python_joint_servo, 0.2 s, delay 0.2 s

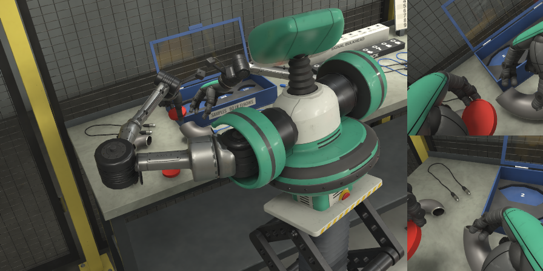R joints 62 38 -53 119 47 -76 93, 502 4 136, -1 63 -78, 97 -20 -17, 63, tips 14 8 124, 26 87 127, 5 85 126, -10 40 65, -21 40 58. L joints 100 59 -82 123 68 -61 51, 497 94 184, 8 -17 -98, -93 35 -13, 52, tips 14 -13 124, 23 -79 125, 6 -81 125, -10 -43 56, -22 -42 51. Torso joints 236. Base. Camera -673 829 977, 68 -48 -55, -63 -77 -11
right.servo_j([1.086, 0.657, -0.933, 2.073, 0.815, -1.333, 1.629])
right.gripper.move(0.063)
right.move_thumb(0.014, 0.008, 0.124)
right.move_index(0.026, 0.087, 0.127)
right.move_middle(0.005, 0.085, 0.126)
right.move_ring(-0.010, 0.040, 0.065)
right.move_little(-0.021, 0.040, 0.058)
left.servo_j([1.741, 1.034, -1.431, 2.147, 1.195, -1.067, 0.887])
left.gripper.move(0.052)
left.move_thumb(0.014, -0.013, 0.124)
left.move_index(0.023, -0.079, 0.125)
left.move_middle(0.006, -0.081, 0.125)
left.move_ring(-0.010, -0.043, 0.056)
left.move_little(-0.022, -0.042, 0.051)
torso.move(0.236)
base.move(0.000, 0.000, 0.000)

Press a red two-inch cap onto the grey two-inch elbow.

right.servo_j([1.148, 0.671, -0.960, 1.986, 1.001, -1.209, 1.120])
right.gripper.move(0.072)
right.move_thumb(0.014, 0.003, 0.123)
right.move_index(0.025, 0.091, 0.126)
right.move_middle(0.006, 0.090, 0.126)
right.move_ring(-0.010, 0.040, 0.066)
right.move_little(-0.021, 0.039, 0.059)
left.servo_j([1.789, 1.165, -1.389, 2.167, 1.374, -1.213, 0.631])
left.gripper.move(0.037)
left.move_thumb(0.017, -0.047, 0.115)
left.move_index(0.021, -0.063, 0.122)
left.move_middle(0.006, -0.064, 0.120)
left.move_ring(-0.011, -0.042, 0.056)
